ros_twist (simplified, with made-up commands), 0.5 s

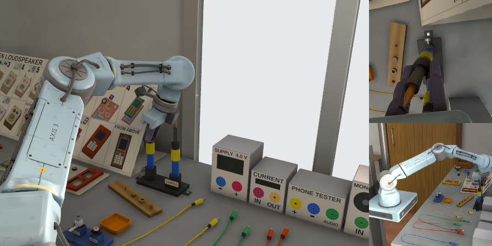R 676 228 149, -4 35 -94, 99 11 0, 23. Camera -170 -381 568, 80 48 -35, 52 -85 2

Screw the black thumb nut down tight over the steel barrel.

twist: {linear: {x: -0.016, y: -0.015, z: 0.001}, angular: {x: 0.00, y: -0.01, z: -1.98}}
gripper: {position: 0.013}
